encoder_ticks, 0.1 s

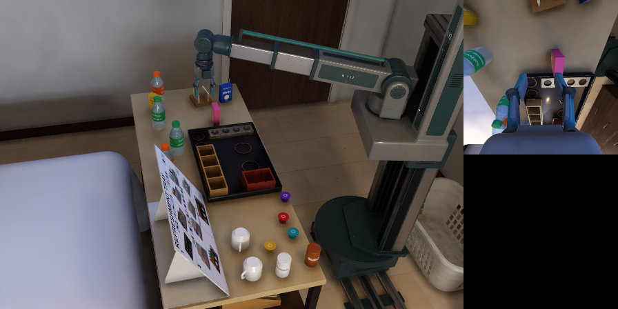R joints 7 97 131 141 0 -97 -110, 772 -82 155, 0 1 -100, -97 -24 0, 50. Torso joints 602. Base. Camera 703 1532 1225, -3 -75 -66, -100 0 4
2123,3152,131,141,2052,943,791,50,602,0,0,2048

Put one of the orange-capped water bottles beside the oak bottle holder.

2152,3163,165,174,2050,934,762,50,602,0,0,2048
